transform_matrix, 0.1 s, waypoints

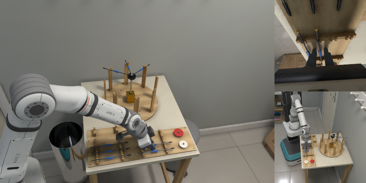R 625 -43 19, 47 -14 -87, 31 95 1, 20. Camera 235 -482 880, 40 61 -69, 87 -50 6
matrix: -0.829 0.305 0.468 0.625 0.273 0.952 -0.138 -0.043 -0.488 0.013 -0.873 0.019; gripper: 0.020

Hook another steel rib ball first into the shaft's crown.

matrix: -0.825 0.305 0.475 0.624 0.272 0.952 -0.140 -0.043 -0.495 0.013 -0.869 0.019; gripper: 0.000
